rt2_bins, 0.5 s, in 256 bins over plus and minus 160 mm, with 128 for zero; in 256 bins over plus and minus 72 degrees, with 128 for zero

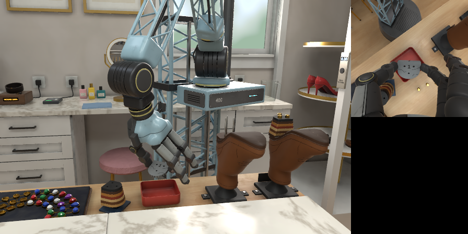R 343 -441 111, -15 37 -92, 90 43 3, 55, tips 0 -41 176, 30 95 176, 0 37 178, -30 95 176. Camera 987 -836 436, -80 56 -24, 57 82 1

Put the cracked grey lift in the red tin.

0 127 127 83 128 128 129 188 128 128 128 128 128 128 128 128 128 128 128 128
